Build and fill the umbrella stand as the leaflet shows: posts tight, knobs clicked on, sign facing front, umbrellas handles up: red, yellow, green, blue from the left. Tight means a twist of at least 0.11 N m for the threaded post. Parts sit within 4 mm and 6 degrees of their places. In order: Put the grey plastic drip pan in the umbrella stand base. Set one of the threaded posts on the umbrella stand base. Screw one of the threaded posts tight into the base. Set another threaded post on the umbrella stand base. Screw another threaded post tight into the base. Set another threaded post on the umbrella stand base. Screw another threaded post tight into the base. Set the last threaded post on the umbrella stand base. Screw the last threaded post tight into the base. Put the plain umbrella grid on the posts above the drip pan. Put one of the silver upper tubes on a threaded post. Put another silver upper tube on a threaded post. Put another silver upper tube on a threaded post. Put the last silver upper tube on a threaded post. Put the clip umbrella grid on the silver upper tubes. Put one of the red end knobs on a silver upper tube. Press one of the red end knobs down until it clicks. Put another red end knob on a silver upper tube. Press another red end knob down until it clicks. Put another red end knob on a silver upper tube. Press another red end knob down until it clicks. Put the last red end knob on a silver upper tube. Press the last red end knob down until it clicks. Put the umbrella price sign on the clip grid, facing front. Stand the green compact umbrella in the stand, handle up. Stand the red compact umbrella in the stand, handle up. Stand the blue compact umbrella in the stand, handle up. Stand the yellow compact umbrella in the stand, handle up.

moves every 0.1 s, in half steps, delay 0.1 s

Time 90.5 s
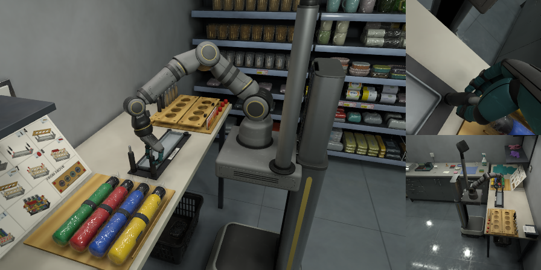C530 R445646458469594514585534460019t513523604i518555606m503554604e495562499

R501498498500526500500t502524492i499483494m500493498
R499498496500572500500t502524491
R497498495500614500500
R495500495500640500500
R493500496500650500500
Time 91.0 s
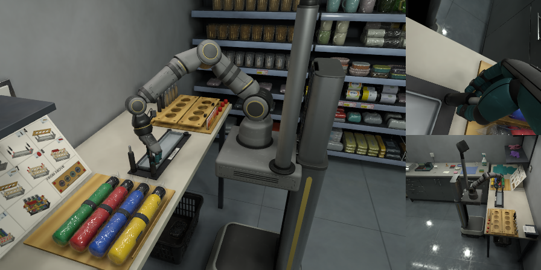C530 R445646458478594526562534429018t513523604i517554605m503553605e497561500

R492500498499654502500
R492498500499654502500t502523492
R491498502499656502500
R493500504500654500500i500485495m501495498
R495500505500654500500t502522492i500486495
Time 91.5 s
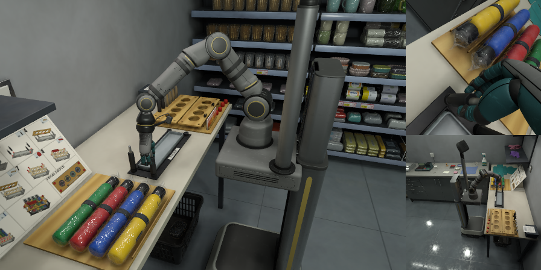C530 R444646458512594532467534412018t512523604i517553605m503553605e504553496

R494500507500654500500
R496500507500654500500t504521493i499487495
R498498508500654500500t505522492
R500498508500654500500
R502500509500656500500t506523492i498486495m500492498
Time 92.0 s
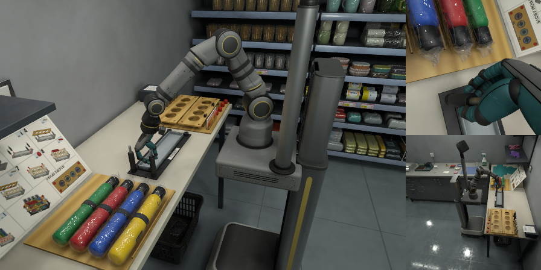C530 R444646458534594504407535488018t510523604i519553605m503555605e512548484

R504500507502656501500i498485494m500492497
R506500508502654501500t506523491
R507500506502654499500
R509500505502654499500
R509500505501656498500
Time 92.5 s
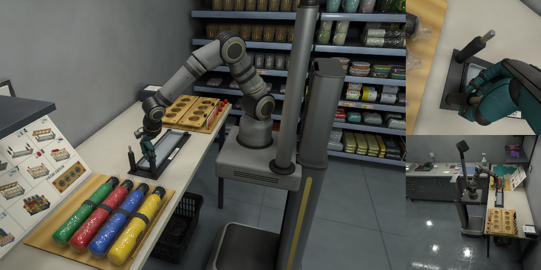C530 R444646459519594471446535577018t510524604i519554605m503555605e514549474

R510500503501656498500t509522492i498484494m501491497
R510500501501656498500
R511500499501630496500t513522492m501490496
R509500498501582496500
R507500498499540496500t518522492m500489496
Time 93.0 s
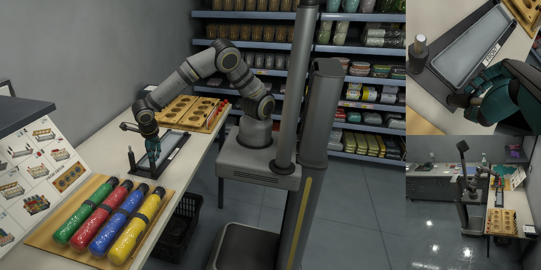C530 R444646459485594469537534586016t503526603i519552605m504556605e510553467

hold
Rt521521492
hold
Rt512516495i498489496m500493497
Rt505505499i499496499m500498499
Rt500499500i500501500m500501500
Rt501498500i500501500m500502500
Rt501498500i500502500m500502500
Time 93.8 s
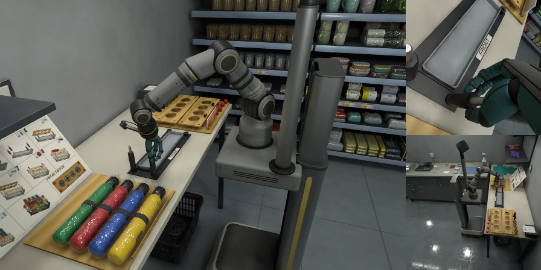C530 R444646459483594471547534582016t501526602i520553605m503555604e509555466

Rt501497500i499502500m500503500
Rt502493501i499506500m500505500
Rt506492502i499508500m500506501
Rt507494502i499507500m500504501
Rt507497501i499503500
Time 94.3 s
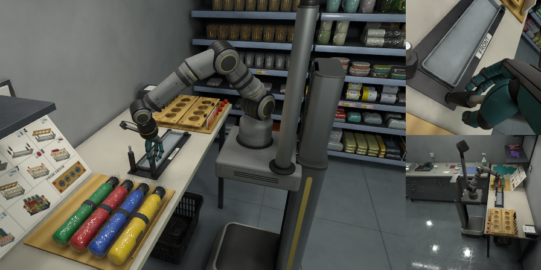C530 R444646459483594471547534582029t504519603i519560605m503561605e509555466

R501494502i499500500
R501468502t503500500
R498440506500498500500
R490424522501488502500
R482424545505476503500
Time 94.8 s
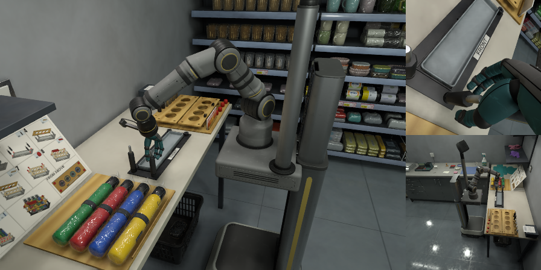C530 R444642459483594471547534582034t512516604i518563605m503563605e510553467

R470444575509460505500t501500500
R458468596514444504500
R447486620515430504500
R438496639517418507500
R435498650519412507500
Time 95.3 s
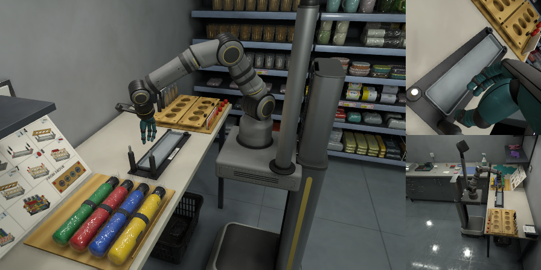C530 R438632473489595472520529593034t513516604i518563605m503563605e512550472

R434498654521408508500
R434498656521408508500
R434498656520408510500
R433498658520408510500
R434498656522408510500
